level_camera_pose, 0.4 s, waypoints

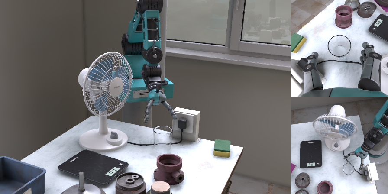R 74 609 1436, 17 65 -74, -98 0 -22, 105, tips 0 -61 122, 19 59 124, 0 59 124, -19 59 124. Camera 738, 1 34 94, 100 -2 0
R518652609517565426402500478105t500500500i500500500m500500500r500500500

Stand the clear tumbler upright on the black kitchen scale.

R520665601519551416402500478101t500503500i500498500m500498500r500498500
